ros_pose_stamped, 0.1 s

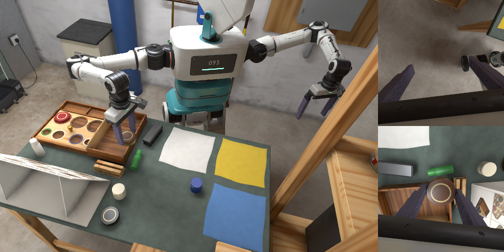R 347 -395 168, 0 0 -100, 77 -64 0, 67. L 341 452 152, 0 0 -100, 0 -100 0, 128. Base. Camera 996 -343 898, -66 20 -73, 22 97 7
right_pose: {position: {x: 0.3474, y: -0.3950, z: 0.1676}, orientation: {x: 0.904, y: 0.427, z: 0.002, w: 0.000}}
right_gripper: {position: 0.0665}
left_pose: {position: {x: 0.3407, y: 0.4521, z: 0.1517}, orientation: {x: 1.000, y: 0.001, z: 0.000, w: 0.000}}
left_gripper: {position: 0.1280}
base: {forward: 0.0000, left: 0.0000, turn_left: 0.000}

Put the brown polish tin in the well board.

right_pose: {position: {x: 0.3212, y: -0.4206, z: 0.1687}, orientation: {x: 0.911, y: 0.413, z: 0.000, w: -0.001}}
right_gripper: {position: 0.0619}
left_pose: {position: {x: 0.3406, y: 0.4521, z: 0.1517}, orientation: {x: 1.000, y: 0.001, z: 0.000, w: 0.000}}
